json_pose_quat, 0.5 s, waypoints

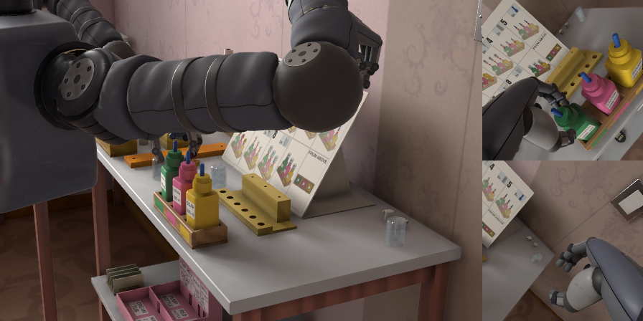R 440 -328 1144, 0 0 -100, 100 -9 0, 38, tips 15 21 125, 24 73 125, 6 73 125, -10 40 66, -21 39 60. L 395 53 938, 0 0 -100, -79 61 1, 37, tips 15 -21 124, 24 -73 125, 7 -73 126, -10 -40 66, -21 -39 60. Base. Camera -428 -1013 1413, 65 68 -34, 73 -68 1
{"right": {"position": [0.440, -0.328, 1.144], "rotation": [0.001, 0.737, 0.676, 0.000], "gripper": 0.038, "thumb": [0.015, 0.021, 0.125], "index": [0.024, 0.073, 0.125], "middle": [0.006, 0.073, 0.125], "ring": [-0.010, 0.040, 0.066], "little": [-0.021, 0.039, 0.060]}, "left": {"position": [0.395, 0.053, 0.938], "rotation": [0.001, 0.443, -0.897, -0.003], "gripper": 0.037, "thumb": [0.015, -0.021, 0.124], "index": [0.024, -0.073, 0.125], "middle": [0.007, -0.073, 0.126], "ring": [-0.010, -0.040, 0.066], "little": [-0.021, -0.039, 0.060]}, "base": [0.000, 0.000, 0.000]}

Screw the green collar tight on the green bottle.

{"right": {"position": [0.440, -0.331, 1.143], "rotation": [0.000, 0.737, 0.676, 0.001]}, "left": {"position": [0.395, 0.051, 0.939], "rotation": [-0.001, 0.706, -0.708, -0.003], "index": [0.024, -0.072, 0.125], "ring": [-0.010, -0.040, 0.065], "little": [-0.021, -0.039, 0.059]}}
